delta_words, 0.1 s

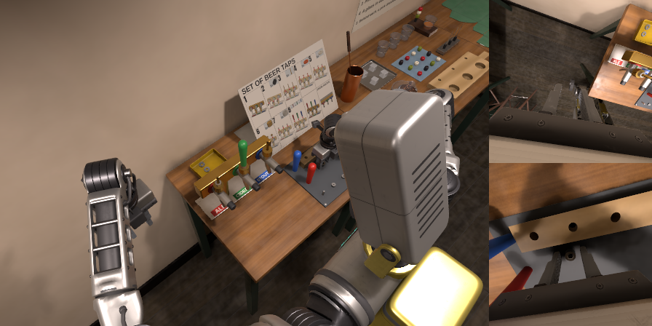R 267 1038 712, 0 100 0, 76 0 65, 36. L -255 700 311, 0 100 0, 72 0 70, 34. Base. Camera 1052, -2 82 57, 100 3 0

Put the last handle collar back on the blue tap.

R close 36
